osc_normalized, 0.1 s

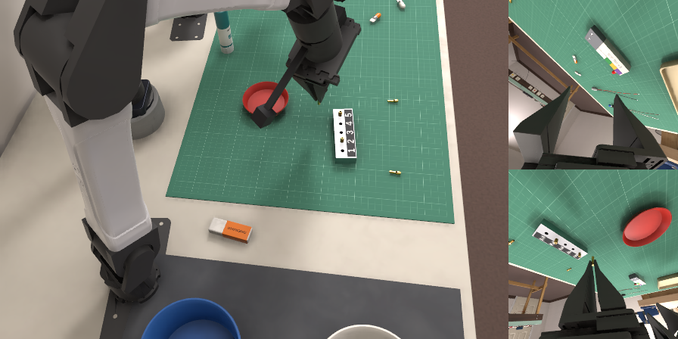R 318 -22 891, 19 34 -92, -87 49 0, 5. L 311 302 943, 62 -5 -79, -41 83 -38, 75. Camera 298 -516 1426, -11 55 -83, 99 6 -10

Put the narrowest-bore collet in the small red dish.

[-0.121, 0.050, -0.004, -0.009, 0.001, 0.006, 0.95, 0.000, 0.000, 0.000, 0.000, 0.000, 0.000, -1.00]
